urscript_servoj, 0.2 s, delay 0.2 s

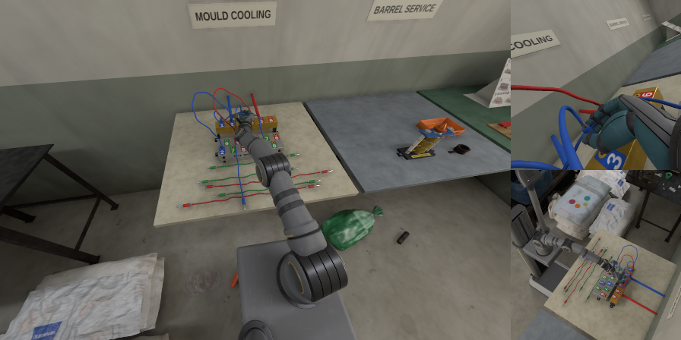R joints -11 70 2 47 54 -30 35, 809 97 156, 89 42 -19, 43 -90 0, 8, tips 12 26 104, 21 47 105, 4 46 104. Torso joints 558. Base. Head -9 52. Camera 13 146 675, 62 -9 -78, -15 -99 0
servoj([-0.1955, 1.2165, 0.0279, 0.8280, 0.9465, -0.5197, 0.6125])
rq_move(230)
set_thumb([0.012, 0.026, 0.104])
set_index([0.021, 0.047, 0.105])
set_middle([0.004, 0.046, 0.104])
set_torso([0.558])
set_base([0.000, 0.000, 0.0000])
set_head([-0.1489, 0.8991])

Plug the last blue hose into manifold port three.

servoj([-0.2071, 1.1037, 0.0299, 1.0040, 0.8876, -0.5668, 0.6914])
rq_move(255)
set_thumb([0.015, 0.051, 0.094])
set_index([0.017, 0.035, 0.100])
set_middle([0.004, 0.036, 0.099])
set_base([0.000, 0.000, -0.0002])
